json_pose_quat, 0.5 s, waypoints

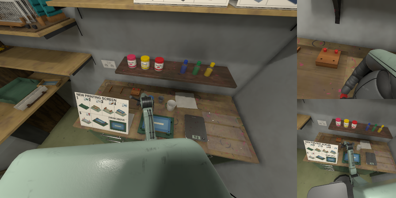R -14 585 120, -44 14 -89, 43 90 -7, 0, tips 19 43 149, 21 70 150, 8 53 77, -13 51 68. Base. Head 86 52. Camera 36 76 811, 4 62 -78, 100 -7 0
{"arm": {"position": [-0.014, 0.585, 0.120], "rotation": [0.236, -0.222, -0.946, -0.019], "gripper": 0.000, "thumb": [0.019, 0.043, 0.149], "index": [0.021, 0.070, 0.150], "middle": [0.008, 0.053, 0.077], "ring": [-0.013, 0.051, 0.068]}, "base": [0.000, 0.000, 0.000], "head": [1.499, 0.900]}

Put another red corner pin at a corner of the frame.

{"arm": {"position": [0.014, 0.444, 0.111], "rotation": [0.241, -0.201, -0.950, -0.015], "thumb": [0.021, 0.059, 0.144], "index": [0.023, 0.057, 0.145], "ring": [-0.013, 0.050, 0.068]}, "base": [0.000, 0.000, 0.001], "head": [1.497, 0.900]}
